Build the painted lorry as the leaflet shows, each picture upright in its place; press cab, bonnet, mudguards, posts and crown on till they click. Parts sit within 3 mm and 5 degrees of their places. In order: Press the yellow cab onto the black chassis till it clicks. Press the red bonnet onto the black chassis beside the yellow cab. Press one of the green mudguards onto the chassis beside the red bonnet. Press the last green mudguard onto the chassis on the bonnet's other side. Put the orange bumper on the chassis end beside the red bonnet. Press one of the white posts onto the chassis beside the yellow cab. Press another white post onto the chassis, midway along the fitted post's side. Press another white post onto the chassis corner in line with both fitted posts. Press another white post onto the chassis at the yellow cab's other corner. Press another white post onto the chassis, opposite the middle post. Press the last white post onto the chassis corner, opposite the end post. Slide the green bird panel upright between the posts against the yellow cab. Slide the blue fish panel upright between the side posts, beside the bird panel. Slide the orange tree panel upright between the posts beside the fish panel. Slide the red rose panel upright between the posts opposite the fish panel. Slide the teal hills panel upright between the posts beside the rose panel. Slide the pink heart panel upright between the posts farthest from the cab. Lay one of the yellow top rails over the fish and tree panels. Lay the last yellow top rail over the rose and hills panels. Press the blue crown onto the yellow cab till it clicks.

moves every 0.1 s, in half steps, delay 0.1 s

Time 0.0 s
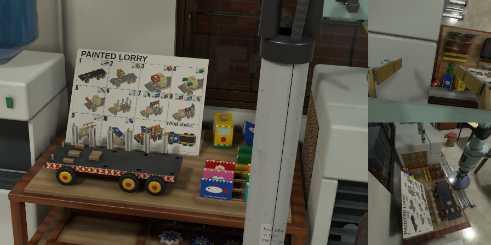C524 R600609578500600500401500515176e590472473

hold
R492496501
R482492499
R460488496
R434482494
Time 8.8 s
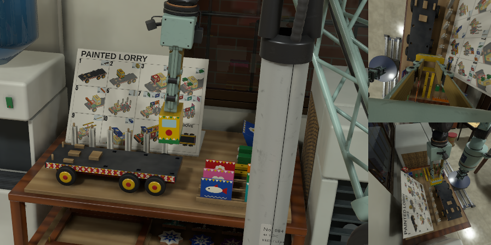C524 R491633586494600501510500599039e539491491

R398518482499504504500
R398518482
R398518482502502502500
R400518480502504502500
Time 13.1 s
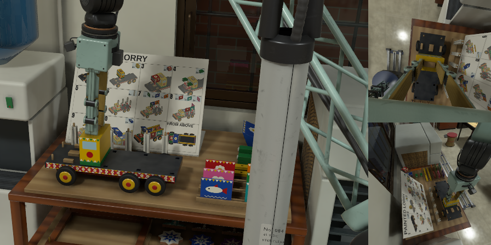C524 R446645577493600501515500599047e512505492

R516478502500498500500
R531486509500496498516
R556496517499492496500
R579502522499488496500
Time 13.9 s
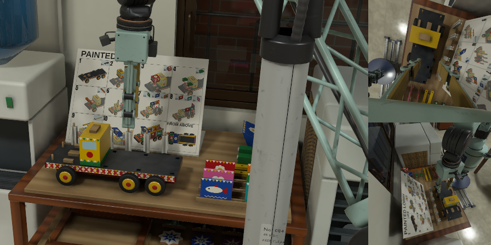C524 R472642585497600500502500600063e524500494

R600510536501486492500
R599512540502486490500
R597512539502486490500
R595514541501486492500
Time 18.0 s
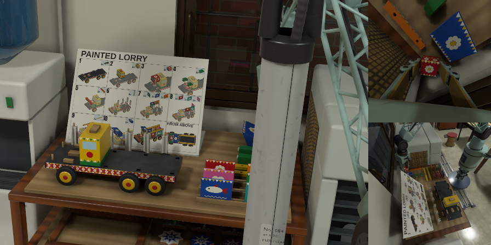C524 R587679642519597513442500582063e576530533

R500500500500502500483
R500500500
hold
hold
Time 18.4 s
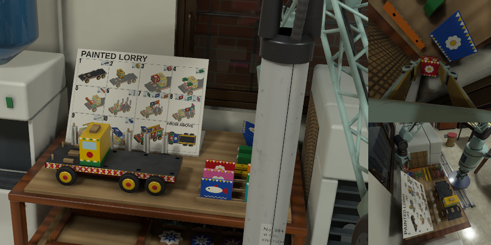C524 R587679642519597513443500582055e576530533

R500498500
R500486500
R498472500
R487454492500496500500
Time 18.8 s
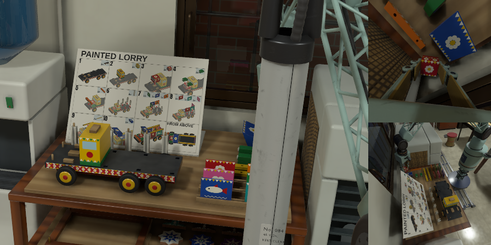C524 R587677642519597513443500582055e576529533

R474444482500494500500
R449448464500490500500
R427464450498484500500
R416470444496482499500
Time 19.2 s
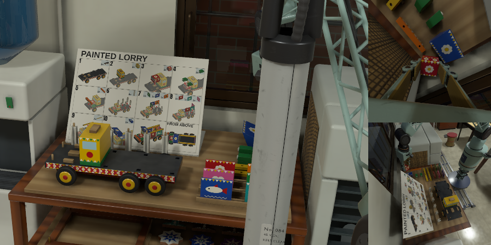C524 R577666635517597516436499577055e571517524

R414468442496482499500
R414470442496482501500
R414470442496482501500
R414474442496482501500
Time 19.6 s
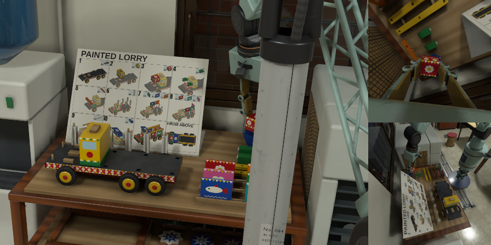C524 R558659622516597518426500567055e561506514

R412478442496480501500
R412482442498480502500
R412486440497482504500
R410490440495482503500
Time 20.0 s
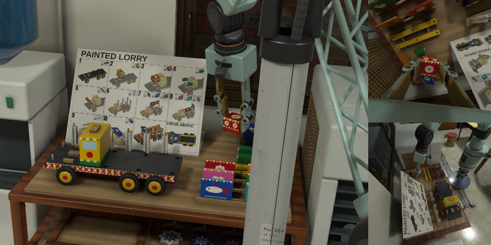C524 R541655611514597520418500557055e554500506

R410496439496480501500
R410500441496480501500
R410502440498480502500
R410508439498480502500
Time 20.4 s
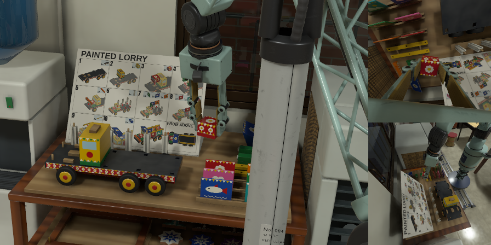C524 R522654597511597521410500544055e545494498

R410510439498482502500
R410512441497482504500
R412516442497480504500
R414518442498480502500
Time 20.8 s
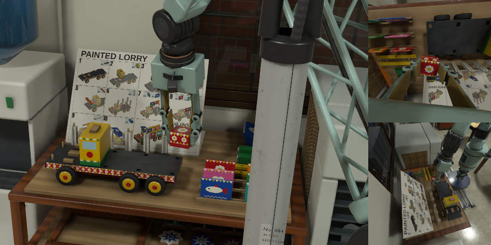C524 R502657584508597523405500531055e535492490

R418518445498482502500
R430516453498484502500
R445512463495488503500
R463508476497492504500
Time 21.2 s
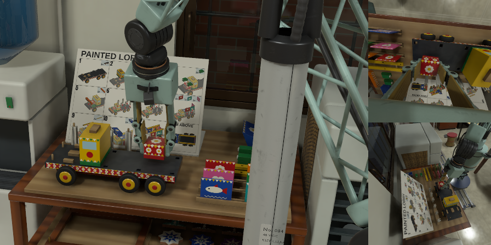C524 R486660573505597523402501518055e525492485

R478506484498494502500
R491510493
R498516500
R502516502
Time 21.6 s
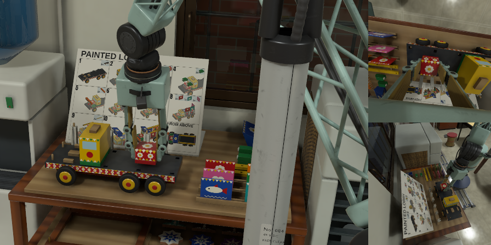C524 R481662570504597522401500515055e522493484

R502508500500500502500
R500502500
hold
hold
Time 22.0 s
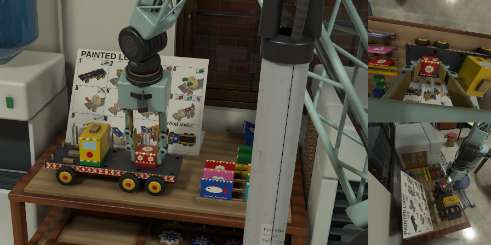C524 R481664570503597522401500515055e522494485

R500500500
R500500500500500500510
R500500500500500500508
hold
hold
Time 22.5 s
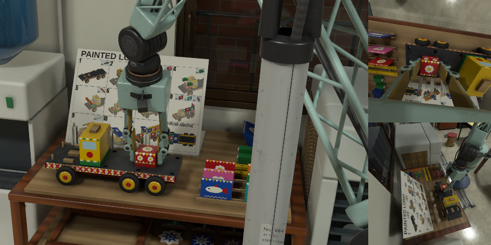C524 R481664570503597522401500515064e522494485

R500498500
R500488500
R500474500
R500452500500506500500
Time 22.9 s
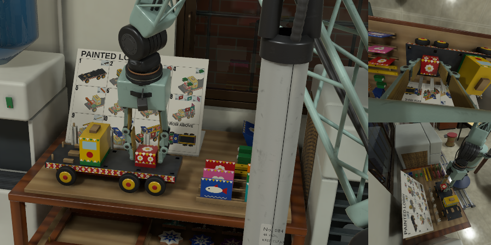C524 R481662570503597522401500515063e522493485

R500438500498512500500
R500444500496520499500
R500462502496528499509
R500480502494534501500
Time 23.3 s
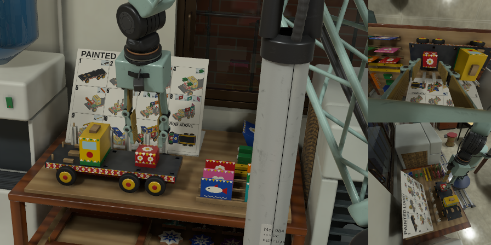C524 R481650570506598520404499529063e525488480

R502490500494536501500
R502496500494536501500
R500498502496536501500
R500498502496534501500
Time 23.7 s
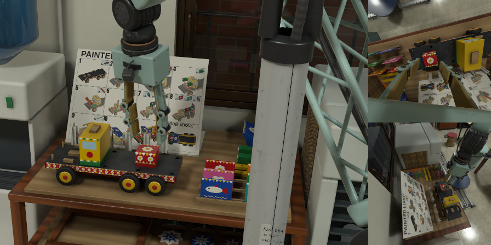C524 R481648570508599515414500552072e525490481

R500498502495534503500
R502500500495536503500
R502502502497536504500
R500502502497534504500
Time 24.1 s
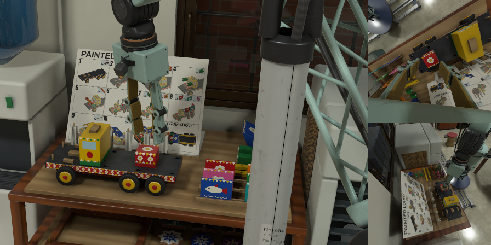C524 R482648571510599509432500573072e524492484

R500502500495534503500
R500504500497534506500
R498504502497534506500
R500502500497536506500
